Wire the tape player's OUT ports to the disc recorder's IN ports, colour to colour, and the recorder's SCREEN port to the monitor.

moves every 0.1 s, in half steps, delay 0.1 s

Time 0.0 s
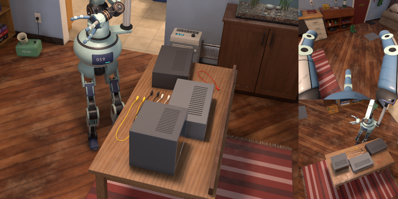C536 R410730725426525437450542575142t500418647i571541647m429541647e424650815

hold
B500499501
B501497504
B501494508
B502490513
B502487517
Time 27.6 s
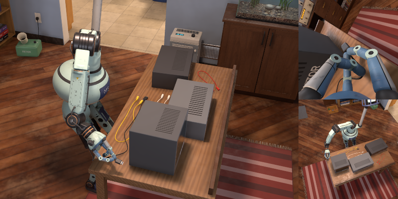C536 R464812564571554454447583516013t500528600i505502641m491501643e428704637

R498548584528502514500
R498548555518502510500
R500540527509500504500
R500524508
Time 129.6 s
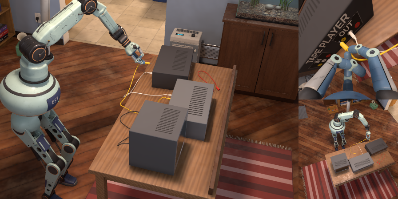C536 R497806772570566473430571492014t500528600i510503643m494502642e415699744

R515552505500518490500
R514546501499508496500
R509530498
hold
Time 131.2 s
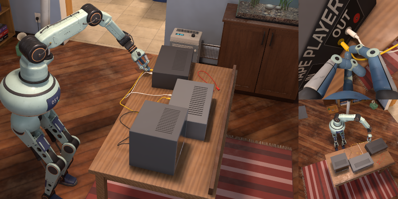C536 R506818772567565464432573503015t500528600i510504643m494503642e421717749

R509500496t500500501
hold
Rt500500502
Rt500500502
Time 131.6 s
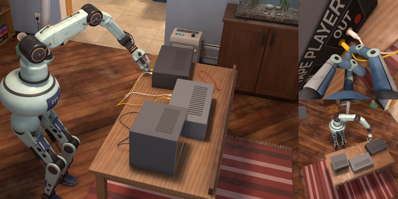C536 R507818772567565465431573503016t500528601i511505644m495504642e421717749

hold
hold
hold
hold
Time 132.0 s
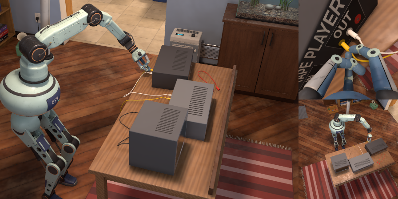C536 R507818772567565465431573503016t500528603i511505644m495505642e421717749

hold
R511500496
R515500495
R517500496
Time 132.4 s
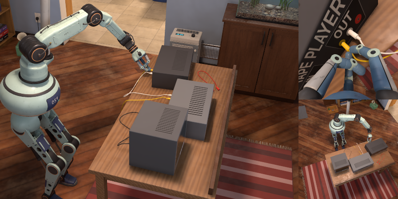C536 R507818772567565465431573503016t500528602i511506644m495505643e421717749

R517500498
R514500493
R513500487
R514500491
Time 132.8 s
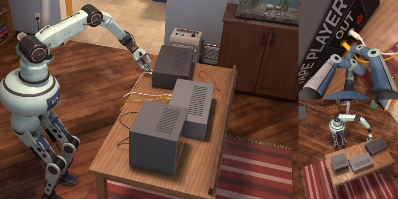C536 R508817772567565465431573503017t500528603i511506644m495508643e421718748

R512502501t500500498
R511502496
R511500488
R512500492
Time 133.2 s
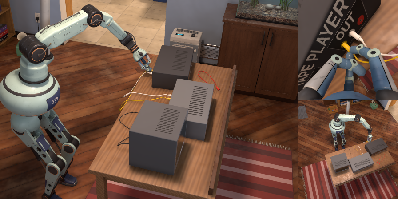C536 R509817772567565465431572503017t500528601i510506644m494508643e422718748

R515500499i491497496m510491493
R513502497
R514502493
hold
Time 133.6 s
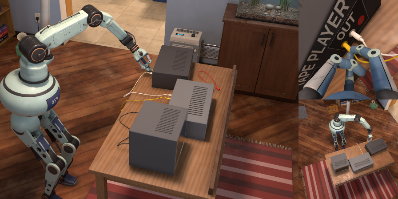C536 R509817772567565464431572503018t500528600i511507644m495508643e422718748

hold
hold
hold
hold
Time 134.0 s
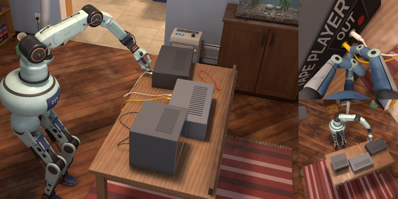C536 R509817772567565465431572503018t500528601i511507644m495509643e422718748

R512502492
R506504493
R499504494
hold
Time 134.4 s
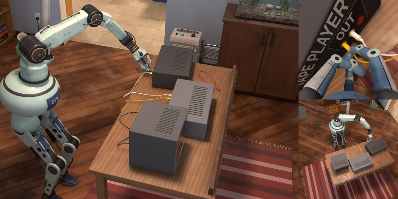C536 R509817772567565465431572503017t500528600i510506644m494507643e422718748

R503502497t500500501
Rt500500502
hold
hold
Rt500500498i507504499m495503500
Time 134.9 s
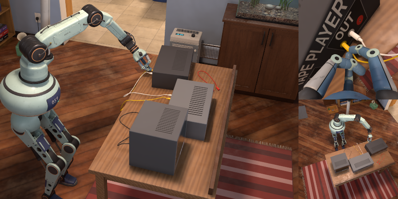C536 R509818772567565465431573503016t500528602i510505643m494506643e422718748

Rm493504499
Ri507504499m492504499
Ri509505500m491505500
Ri504502502m493503503
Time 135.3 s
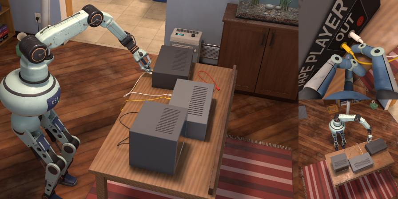C536 R509818771567565464432573503025t500528600i516508642m487509642e422718748

Rt500500501i500501503m497500504
Ri497499503m500498503
Rt500500502i498500502m501498502
hold
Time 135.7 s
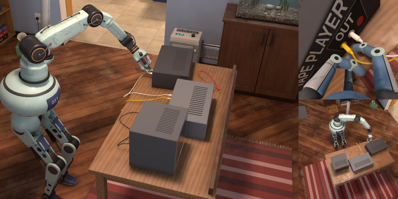C536 R509818771567565464432573503030t500528601i518510645m483510645e422718748

Ri499500501
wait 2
R480466508500502500500
R460430512502506500500
R461412499506510499500
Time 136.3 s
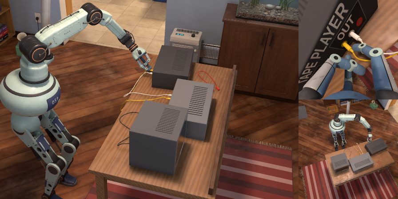C536 R506813773567565464432573504029t500528603i517510647m483510646e421715748

R473410482507514497500
R490414463507516497500
R502420447509516498500
R519438433509516498500
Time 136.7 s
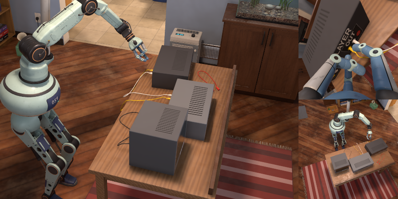C536 R501794767565566461434574515029t500528602i517510647m483510646e415699744

R534454424507516497500
R543474419507516497500
R549486419507516497500
R551490417507516497500
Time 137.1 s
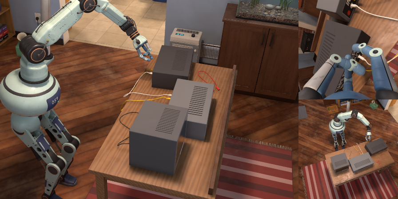C536 R509786751561567458438574527029t500528603i517510647m483510646e416691734

R551490417507514497500
R551492419507514495500
R551492417507516495500
R551494419507516495500
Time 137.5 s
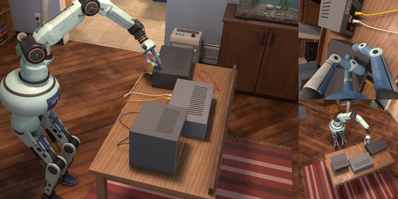C536 R520784732558568454443573538029t500528602i517510647m483510646e421691725

R548494425505514497500
R529496453502508498500
R509498486
hold
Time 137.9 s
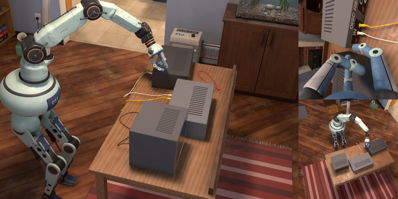C536 R528783719555569452448573545029t500528603i517510647m483510646e426694718

hold
hold
hold
hold
B502503500
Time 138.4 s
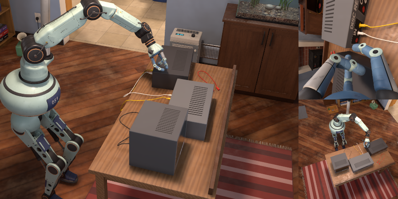C536 R528783719555569452448573545029t500528603i517510647m483510646e426694718

B503507500
B505511500
B507514500
B509517500
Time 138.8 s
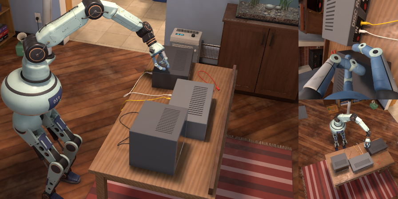C536 R530782722555568452448573545029t500528602i517510647m483510646e428694720

B510520500
B511523500
B512525500
B513528500
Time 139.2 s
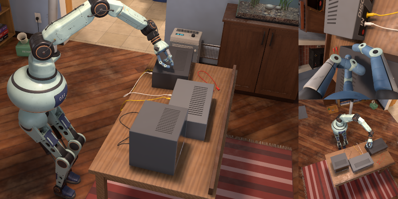C536 R538783730555569452448573545029t500528603i517510647m483510646e435694727

B515531500
B516533500
B517534500
B517535500
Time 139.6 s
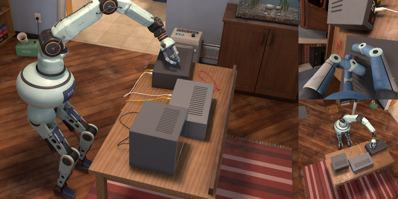C536 R548783741555569452448573545029t500528602i517510647m483510646e445694738

B518536500
B518538500
B518539500
B519539500
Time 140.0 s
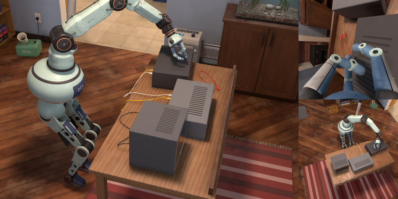C536 R561783754555569452448573545029t500528603i517510647m483510646e457694751

B519538500
B518537500
B518537500
B518536500
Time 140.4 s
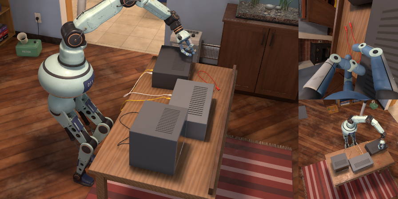C536 R573783768555569452448573545029t500528602i517510647m483510646e470694765

B517535500
B516533500
B515531500
B514529500
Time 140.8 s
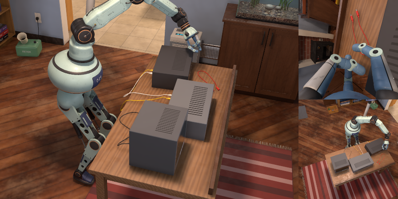C536 R585783780555569452448573545029t500528602i517510647m483510646e482694778

B512526499
B511524499
B510521500
B509517501
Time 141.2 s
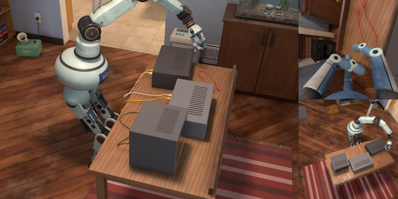C536 R593783789555568452448573545029t500528603i517510647m483510646e490694787

B507514500
B505511500
B504508500
B502505500
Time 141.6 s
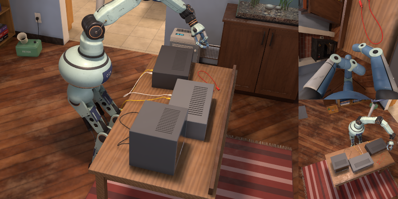C536 R598783794555569452448573545029t500528602i517510647m483510646e495694793

hold
hold
hold
hold
